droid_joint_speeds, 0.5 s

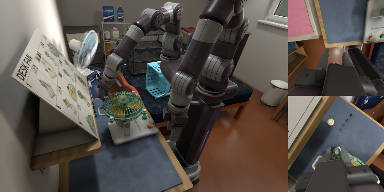R joints -24 17 68 47 -30 44 89, 517 -71 242, 27 -27 -93, -70 -72 1, 30. L joints 25 1 37 114 0 28 -43, 320 311 283, -1 0 -100, -31 -95 1, 45. Torso joints 806. Base. Camera 605 650 754, -34 -74 -58, -93 37 6

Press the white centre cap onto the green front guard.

[0.12, -0.47, 0.11, 0.30, -0.14, -0.14, -0.29, 0.63, 0.00, 0.01, 0.00, -0.01, 0.00, 0.00, 0.00, 0.52, 0.000, 0.000, 0.000, 0.000]
